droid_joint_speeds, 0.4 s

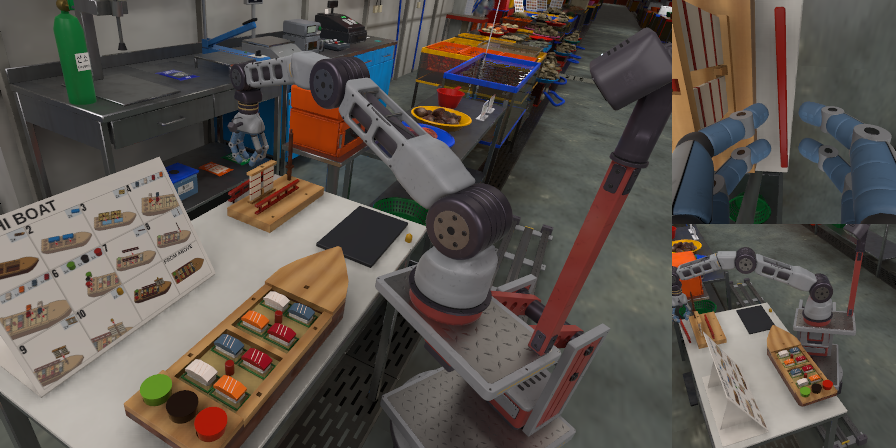R joints 78 61 46 0 73 -22, 442 -742 939, 0 1 -100, 57 -82 -1, 25, tips 18 -20 147, 18 21 147, -18 21 146, -18 -21 146. Torso joints 413. Base. Camera 915 474 1507, -48 -71 -52, -85 51 10

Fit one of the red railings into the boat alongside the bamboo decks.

[0.00, 0.03, 0.00, 0.00, -0.03, 0.00, 0.79, 0.000, 0.000, 0.000, 0.000, 0.000, 0.000, 0.000, 0.000, 0.000, 0.000, 0.000, 0.000, 0.000, 0.000, 0.000, 0.000]
